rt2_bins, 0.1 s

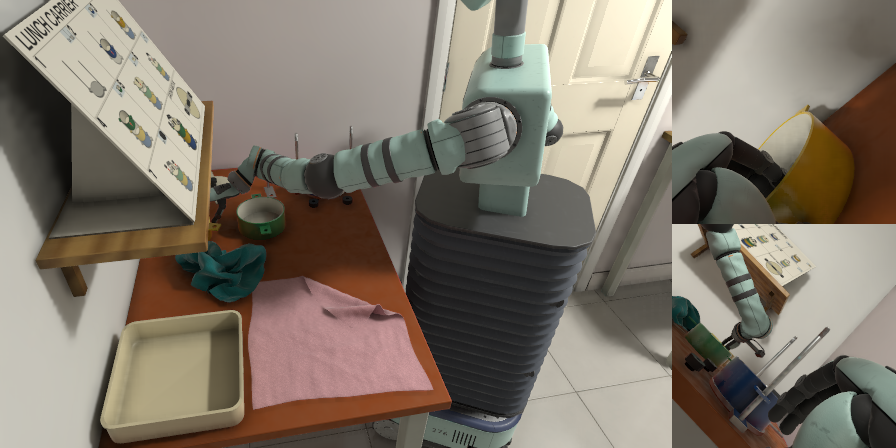R 302 -174 42, 59 41 -70, 58 39 72, 22, tips 13 22 105, 18 56 106, 4 56 105. L 686 235 31, 23 26 -94, -61 -71 -35, 21, tips 13 -23 104, 18 -56 105, 3 -56 106. Base. Camera 63 1074 753, 25 -76 -59, -95 -32 1

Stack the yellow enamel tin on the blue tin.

0 128 128 128 128 128 128 187 128 128 128 128 128 128 128 128 128 128 128 128 128 128 128 222 128 128 128 128 128 128 128 128 128 128 128 128
